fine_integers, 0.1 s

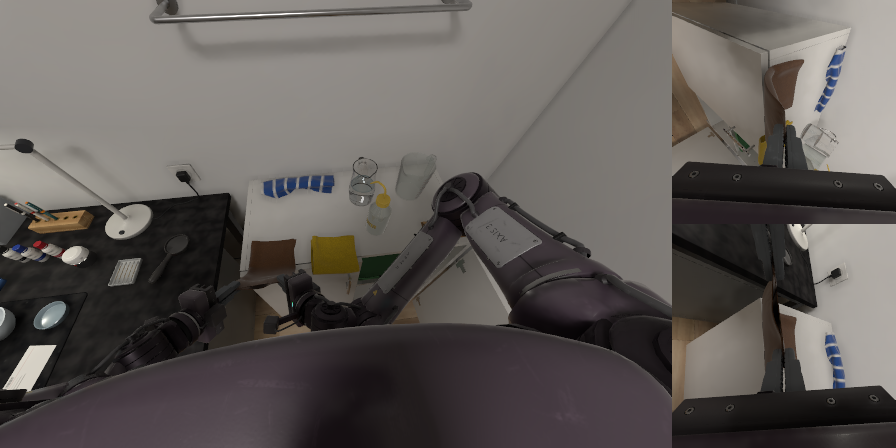R 325 108 477, 65 53 -54, 64 -1 77, 3. L 321 228 477, 71 -38 -59, 64 0 77, 3. Base. Camera 122 -6 1039, 54 -6 -84, -11 -99 0
32528,10778,47725,15759,20417,13686,264,32077,22756,47718,17267,14274,4275,269,0,0,0

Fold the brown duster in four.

32367,10830,47762,15740,20437,13643,0,32092,22867,47739,17268,14286,4267,228,7,-4,1
